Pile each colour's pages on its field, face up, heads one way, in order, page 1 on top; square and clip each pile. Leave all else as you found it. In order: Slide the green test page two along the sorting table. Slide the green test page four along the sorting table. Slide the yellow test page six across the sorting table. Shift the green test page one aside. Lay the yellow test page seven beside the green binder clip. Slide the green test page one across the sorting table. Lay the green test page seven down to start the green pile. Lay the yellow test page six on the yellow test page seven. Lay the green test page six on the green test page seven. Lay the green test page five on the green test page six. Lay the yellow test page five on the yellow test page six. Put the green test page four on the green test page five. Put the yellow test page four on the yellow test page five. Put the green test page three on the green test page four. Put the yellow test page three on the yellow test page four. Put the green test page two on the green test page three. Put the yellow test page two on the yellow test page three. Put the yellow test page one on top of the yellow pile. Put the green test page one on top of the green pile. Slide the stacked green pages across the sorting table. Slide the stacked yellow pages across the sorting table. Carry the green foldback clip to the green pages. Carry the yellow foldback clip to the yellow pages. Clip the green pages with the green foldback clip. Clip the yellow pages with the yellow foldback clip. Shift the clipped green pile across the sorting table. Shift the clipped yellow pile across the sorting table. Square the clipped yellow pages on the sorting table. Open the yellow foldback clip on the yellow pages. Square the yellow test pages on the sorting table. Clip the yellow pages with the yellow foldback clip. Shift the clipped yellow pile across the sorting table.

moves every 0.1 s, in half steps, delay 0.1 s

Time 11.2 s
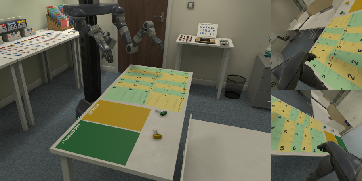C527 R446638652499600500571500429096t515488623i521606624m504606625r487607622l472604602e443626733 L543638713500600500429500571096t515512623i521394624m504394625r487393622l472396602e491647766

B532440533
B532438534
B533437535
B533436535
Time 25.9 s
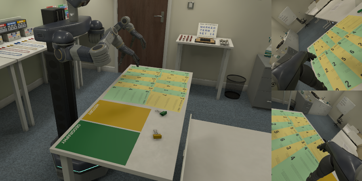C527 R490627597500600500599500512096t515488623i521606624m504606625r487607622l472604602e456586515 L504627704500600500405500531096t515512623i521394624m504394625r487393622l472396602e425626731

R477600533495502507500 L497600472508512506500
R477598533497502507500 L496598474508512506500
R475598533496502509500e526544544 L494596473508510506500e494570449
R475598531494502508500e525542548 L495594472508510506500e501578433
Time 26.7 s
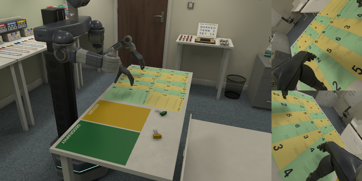C527 R480669611487599492599513509096t515488623i521606624m504606625r487607622l472604602e467605534 L503669694491599512412487545096t515512623i521394624m504394625r487393622l472396602e423659705

R496532498e497516501 L498532499e498526455
R498522499 L498520499e500516471
R498510499 L498510499
hold
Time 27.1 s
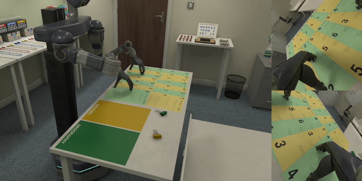C527 R479677611488599492599513508096t515488623i521606624m504606625r487607622l472604602e467609536 L503677693491599513412486546096t515512623i521394624m504394625r487393622l472396602e423665694

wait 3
R498504499
Lm501499501
Rm501501501
hold
hold
R501504498 L500506500 B499500500
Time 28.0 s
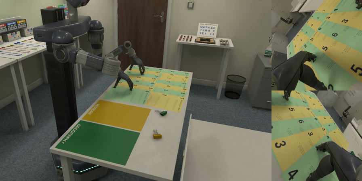C527 R479677611489599492599512508096t515488623i521606624m504606625r487607622l472604602e467609536 L503677693493599513412488546096t515512623i521394624m504394625r487393622l472396602e423666693

R505504498 L504506500m501498501 B497500500
R512504499 L511506500 B494499499
R516504498m501503500 L515506500 B492498499
R521504498500498504500 L518506499 B489498499
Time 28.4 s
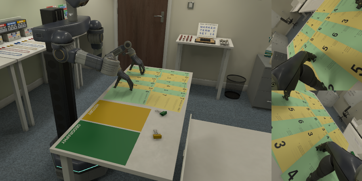C527 R480677611489599492599512508096t515488623i521606624m504605625r487607622l472604602e466609536 L503677693493599513412488546096t515512623i521394624m505395625r487393622l472396602e422665694

R525504498 L522506499m500497501 B487498499
R527504499 L524506500 B486498498
R527504499m501503501 L527506499 B487497498
R525504498e500494496 L527508499m500498500 B487497498
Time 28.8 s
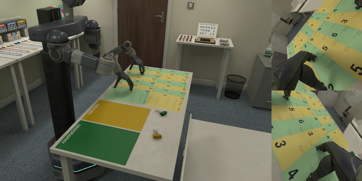C527 R479677612489599491599512509096t515488623i521606624m504606625r487607622l472604602e460609536 L503677693493599513412488546096t515512623i521394624m504393626r487393622l472396602e421663698

R523506497 L523508497 B488498499
R521506496m501502500 L518506499500498504500 B490499499
R516506498 L515506500 B492499499
R512506499 L511506500 B495499499
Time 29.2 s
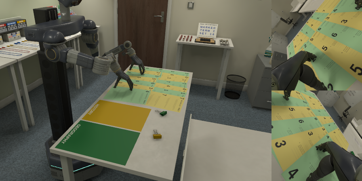C527 R479677611489599491599512508096t515488623i521606624m504607626r487607622l472604602e454608536 L503677693493599512412488546096t515512623i521394624m504392625r487393622l472396602e419662701

hold
Rm501501500 L501506498m501500500
hold
Rm500501500
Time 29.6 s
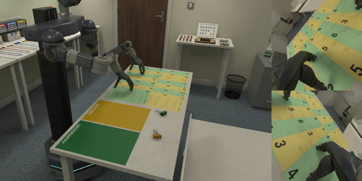C527 R480677611489599492599512508096t515488623i521606624m505607625r487607622l472604602e453608536 L503677693493599512412488546096t515512623i521394624m504393625r487393622l472396602e419661702

hold
hold
R498500499500500500500 L500498500500500500500e504506491
Le510514472
Le518518460
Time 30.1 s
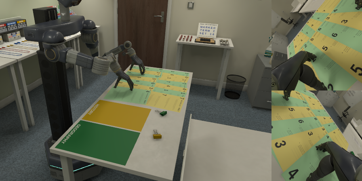C527 R480677612490599492599511508096t515488623i521606624m504607625r487607622l472604602e453608536 L503677693494599512412489546096t515512623i521394624m505393625r487393622l472396602e419662700

Le520518459
Le520516461
Lm500501500e520512461
Rm500499500 Le519510462
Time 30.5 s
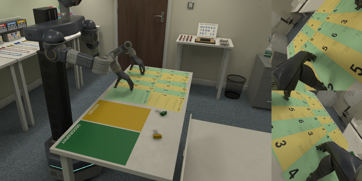C527 R480677611489599492599511508096t515488623i521606624m504608625r487607622l472604602e453608536 L503677693493599512412488546096t515512623i521394624m505392625r487393622l472396602e423666691

R498500499 Le517508466
Lm499501501e516508468
Rm499499500 Le516506468
Rm499498500 Le516504470
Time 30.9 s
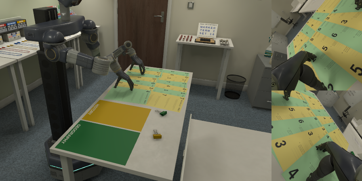C527 R480677612489599492599512508096t515488623i521606624m504608625r487607622l472604602e453608536 L503677693493599512412488546096t515512623i521394624m504393625r487393622l472396602e427668683

L498500499e516504470
Lm500501500e517504471
Le517502472
Rm501499500e495518496 Le512500477
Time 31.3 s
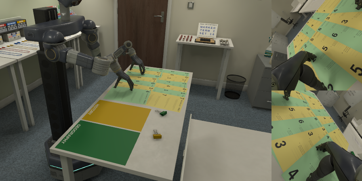C527 R480677612489599492599512508096t515488623i521606624m503606625r487607622l472604602e453608536 L503677693493599512412488546096t515512623i521394624m504393626r487393622l472396602e431669676

Re486552492 Lm500501500
Rm501500500e477578492
Re473584497
Re470582504 Lm500501500
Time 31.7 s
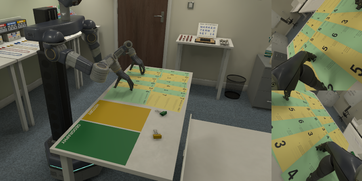C527 R480677611489599492599512508096t515488623i521606624m504606625r487607622l472604602e450618535 L503677693493599512412488546096t515512623i521394624m504393625r487393622l472396602e432669674

Re467580511
Re462578516
Re461574520 Lm500501500
Rm499501501e460568526
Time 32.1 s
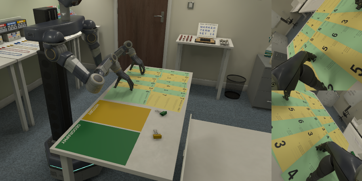C527 R480677611489599492599512508096t515488623i521606624m504606625r487607622l472604602e443635537 L503677693493599512412488546096t515512623i521394624m504394625r487393622l472396602e432669674

R500498500e460562531
Re459558534
R498500499e458552536
Re460546537
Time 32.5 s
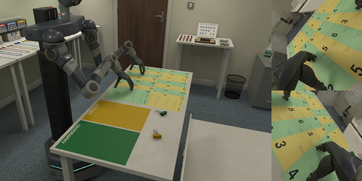C527 R480677612489599492599512508096t515488623i521606624m503607626r487607622l472604602e434650544 L503677693493599512412488546096t515512623i521394624m504394625r487393622l472396602e432669674

Rm501500499e461542539
R494502499e465534535 L494500499
R484504502501500503500m501499499e476520520 L483502503501500503500
R469504506500498504500 L467504510
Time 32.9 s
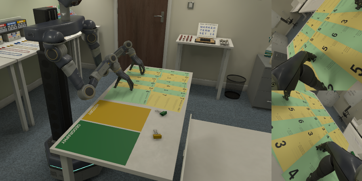C527 R479677612489599492599512508096t515488623i521606624m504608625r487607622l472604602e425659552 L503677693493599512412488546096t515512623i521394624m504394625r487393622l472396602e432669674

R446504513 L448506514501500503500m501501500
R428504519m500498501 L431506518m501502501
R425504517 L425504517m501503501
R430504506m500497502 L430504506
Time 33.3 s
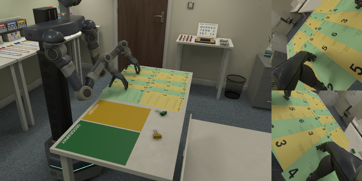C527 R467677614488599492599513509096t515488623i521606624m504608624r487607622l472604602e421662554 L491677697493599513412488546096t515512623i521394624m504392624r487393622l472396602e427670672

R443504481 L444504479m501504501
R458504455 L458504455
R467506435m500496501 L467504435m501504502
R473506427e419524480 L472504424
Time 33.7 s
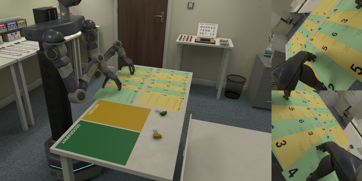C527 R457677609489599492599512509096t515488623i521606624m504607625r487607622l472604602e411666553 L480677691493599513412488546096t515512623i521394624m504394625r487393622l472396602e418672666

R475506423e408522494 L475504423
R475506423m500497501 L475506423m501500501
R474506425 L475506423
R476506426 L476506421m502498500
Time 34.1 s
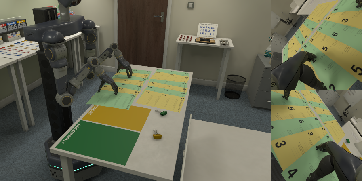C527 R452677592488599492599512509096t515488623i521606624m504606625r487607622l472604602e390671552 L475677674493599513412488546096t515512623i521394624m503396626r487393622l472396602e406672660

R477506424 L476506421
R475506423 L475506423
R475506423 L475506423m501499500
R477506424m499498502 L476506421
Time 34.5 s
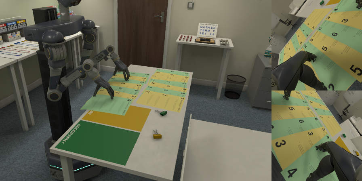C527 R447677576488599492599513509096t515488623i521606624m505606625r487607622l472604602e369670570 L470677658493599513412488546096t515512623i521394624m504394625r487393622l472396602e395670657

R478506422 L478506422
R478506422 L478506422
R477506424m499498501 L476506421
R477506424 L476506421
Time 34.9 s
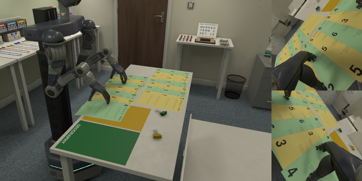C527 R442677559488599492599512509096t515488623i521606624m504607626r487607622l472604602e365668579 L466677641493599513412488546096t515512623i521394624m504393625r487393622l472396602e388668661

R479506423 L476506421
R479506423 L476506421
R478506422 L476506421
R478506420 L476506421m501501501
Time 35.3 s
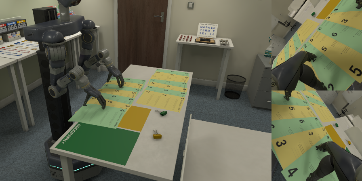C527 R437677543488599492599513509096t515488623i521606624m504607626r487607622l472604602e370669579 L461677625493599513412488546096t515512623i521394624m504393625r487393622l472396602e391669666

R478506420m499497500 L478506422
R478506422 L478506422
R478506422 L475506423
R478504422 L475506423
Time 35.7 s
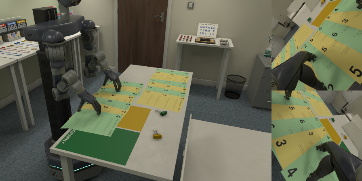C527 R433677526488599492599513510096t515488623i521606624m504606625r487607622l472604602e378671572 L456677608493599512412488546096t515512623i521394624m504394625r487393622l472396602e407672667

R478504422 L475506423m502501501e611490471
R478504420499502502500 L473506422e602482458
R478504420m499499501 L475506423
R478504422 L475506423
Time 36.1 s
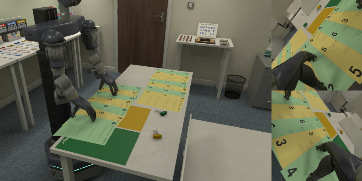C527 R428677509488599491599512509096t515488623i521606624m504606625r487607622l472604602e383672560 L452677591493599512412488546096t515512623i521394624m504394625r487393622l472396602e430670661

R478504422m500499501 L475506423
R479504423e503490438 L475506423
R482504422 L478506422
R485504421 L482506422
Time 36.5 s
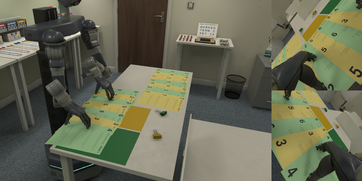C527 R424677493489599492599512509096t515488623i521606624m504606625r487607622l472604602e385671548 L447677574493599513412488546096t515512623i521394624m504394625r487393622l472396602e441665647

R487504420 L486506422
R489504425 L488506427m501500501
R494504440m499498502 L490506443
R497500462 L493502462
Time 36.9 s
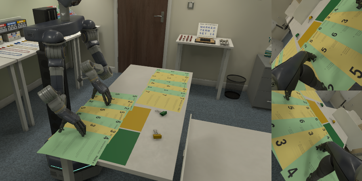C527 R421678476489599492599512509096t515488623i521606624m504606625r487607622l472604602e386667535 L445677558493599513412488546096t515512623i521394624m504394626r487393622l472396602e445658633

R497492481 L495494482m501500500
R500474496 L497476497
R504440502m500499500e494482464 L502444505
R509420509m501501499e464472447 L506422511m499500499e535462476
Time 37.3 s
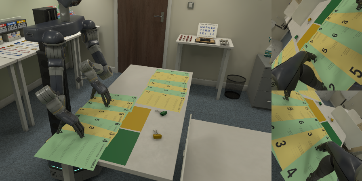C527 R421674473487599492599513509096t515488623i521606624m503605627r487607622l472604602e387665530 L444673555491599513412486546096t515512623i521394624m505394626r487393622l472396602e445655628

R522428520e456472450 L517428525497500501500e588432495
R538446532502502501500e472476464 L533448543e611422527
R560462546504502500500m500501499e485480474 L553470567e586452558
R574474559504502500500e490484478 L565484581498500504500e560482581
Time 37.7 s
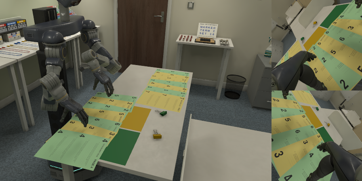C527 R428659478487599492599514508096t515488623i521606624m504606626r487607622l472604602e380660520 L450659561492599512412487546096t515512623i521394624m504394625r487393622l472396602e461643628

R578480565504504500500e495482476 L566488584e541500590
R581482564504504500500e499476469 L566488584499500502500e524510589
R581484564505504498500e505470463 L568488585499500502500e523502596
R581484564505504498500e526474470 L568488583497500501500e531478608
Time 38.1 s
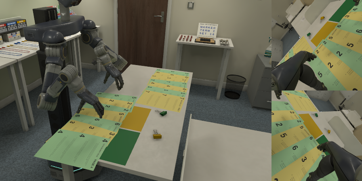C527 R446655492486599496599515506096t515488623i521606624m504606625r487607622l472604602e379655514 L465657580489599510412486546096t515512623i521394624m504394625r487393622l472396602e470642647

R583482565504504500500e551480479 L568488583e533458618
R576484560504504500500e557484484 L569488585e517462615
R545490537 L569488587499498502500e495484605
R512494512 L566488584497498503500e478500595
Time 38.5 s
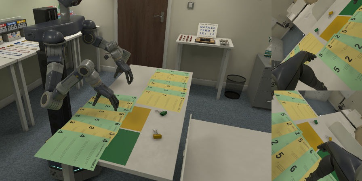C527 R463652505485599499599515504096t515488623i521606624m504606625r487607622l472604602e388650508 L481654598489599509413486547096t515512623i521394624m504394625r487393622l472396602e476636672

L566486584e469504585
L562488578498500499500e468502571
L538494547
L512498516
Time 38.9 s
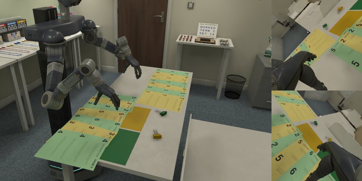C527 R463652505486599500599514504096t515488623i521606624m504606625r487607622l472604602e389649508 L494652615488599506412486546096t515512623i521394624m504394625r487393622l472396602e470636691

hold
hold
hold
B501506500
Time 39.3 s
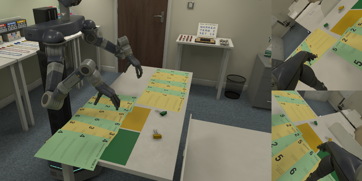C527 R463652505486599500599514504096t515488623i521606624m504606625r487607622l472604602e389649508 L495652616488599507412486546096t515512623i521394624m504394625r487393622l472396602e469636693

B502518500
B504530499
B506541499
B507550500
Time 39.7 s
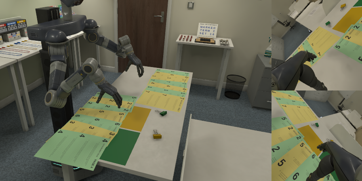C527 R467652513486599500599514503096t515488623i521606624m504606625r487607622l472604602e392649515 L499652624488599507412486546096t515512623i521394624m504394625r487393622l472396602e472636699

B508557500
B508560499
B509562499
B508561499
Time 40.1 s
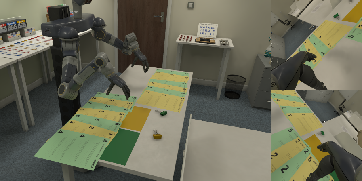C527 R477652537486599500599514503096t515488623i521606624m504606625r487607622l472604602e402649537 L509652648488599507413486547096t515512623i521394624m504394625r487393622l472396602e482636722

B508558499
B507552500
R498500499 B506544500
B505534500
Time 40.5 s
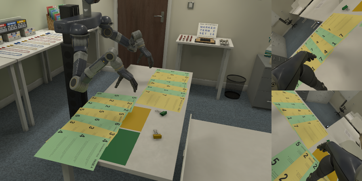C527 R488652561486599499599514503096t515488623i521606624m504606625r487607622l472604602e412649561 L520652671488599506413486547096t515512623i521394624m504394625r487393622l472396602e493636745

B503523499
B501510500
L495498496
hold
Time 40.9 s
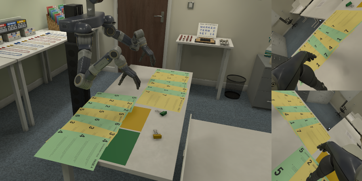C527 R491652569486599499599514503096t515488623i521606624m504606625r487607622l472604602e417650571 L523652679488599506413486547096t515512623i521394624m504394625r487393622l472396602e498636755

hold
hold
hold
hold
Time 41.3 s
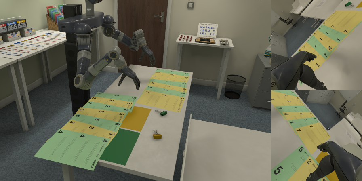C527 R491652567486599500599514503096t515488623i521606624m504606625r487607622l472604602e417650571 L523652678488599507413486547096t515512623i521394624m504394625r487393622l472396602e497636755

hold
hold
R532496516 L532496516
R569492533 L567492532
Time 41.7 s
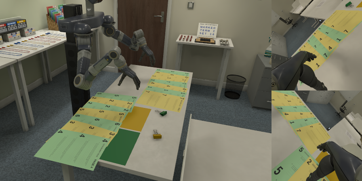C527 R492652568486599500599514503096t515488623i521606624m504606625r487607622l472604602e417649571 L523652678488599507413486547096t515512623i521394624m504394625r487393622l472396602e497636755

R582490538 L582490538
R580490537 L581492540
R577488538 L577490538
R575488538 L576490536e509476510
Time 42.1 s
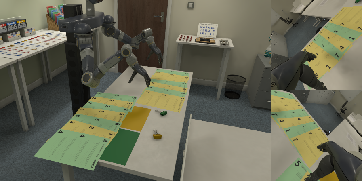C527 R510650576485599500599515503096t515488623i521606624m504606625r487607622l472604602e430644569 L542650687488599507413486547096t515512623i521394624m504394625r487393622l472396602e497633759

R578490537 L576490536
R572492534 L572490536
R543494521 L543494521
hold
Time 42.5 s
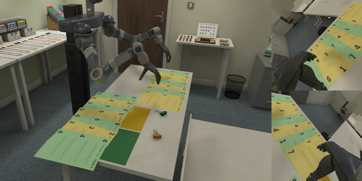C527 R526648584485599500599515503096t515488623i521606624m504606625r487607622l472604602e444638571 L558648694488599507413486547096t515512623i521394624m504394625r487393622l472396602e499628760

hold
hold
hold
hold
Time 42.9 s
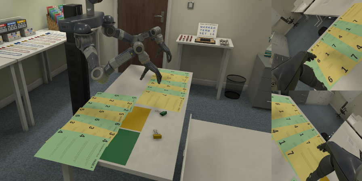C527 R526648584486599500599514503096t515488623i521606624m504606625r487607622l472604602e445637571 L558648694488599507413486547096t515512623i521394624m504394625r487393622l472396602e499628760

hold
hold
R511528516498496499500e502506505 L501526478504502502500
R525558528494494499500 L503554458507504503500
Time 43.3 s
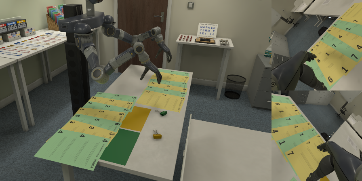C527 R527649584486599499599514503096t515488623i521606624m504606625r487607622l472604602e445637571 L558649694488599507413486547096t515512623i521394624m504394625r487393622l472396602e499628760

R531568533494494499500 L505566450509506504500
R531568533494494499500 L505564450509506504500
R528566534495494498500 L502562451509506504500e514504458
R526564531495494498500 L502560455507504503500e513504460
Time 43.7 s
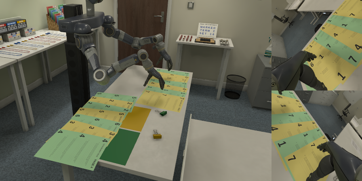C527 R534664591486599494599514508096t515488623i521606624m504606625r487607622l472604602e446642575 L560663683485598515415479549096t515512623i521394624m504394625r487393622l472396602e502631751

R514556517 L501554474504502500500e502512475
R503544508 L499544493
R497528501 L497530501
R498520504 L498520504500500500500
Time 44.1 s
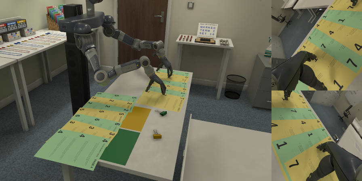C527 R537676595487599492599514510096t515488623i521606624m504606625r487607622l472604602e446646579 L560675678484597518416477550096t515512623i521394624m504394625r487393622l472396602e503633746

R504510515 L503508517
R507504534 L506506536m500499501
R514504557 L514506557
R520504574 L520506574
